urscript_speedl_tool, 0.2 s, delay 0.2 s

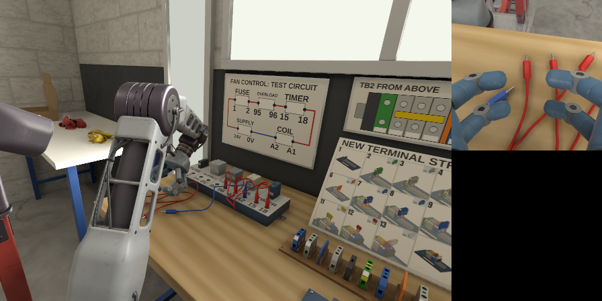R -198 383 677, -38 68 -63, -86 -1 51, 38, tips 18 -27 131, 18 27 130, -18 26 130, -18 -26 130. Base. Camera 1246, 2 32 95, 100 -5 0

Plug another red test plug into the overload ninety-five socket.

speedl(in_tool([0.000, -0.002, 0.120, 0.06, 0.01, 0.00]), a=5)
rq_move(204)
set_thumb([0.000, 0.006, -0.005])
set_index([0.000, -0.011, 0.000])
set_middle([0.000, -0.011, 0.000])
set_ring([0.000, 0.011, 0.000])
set_base([0.000, 0.000, 0.00])
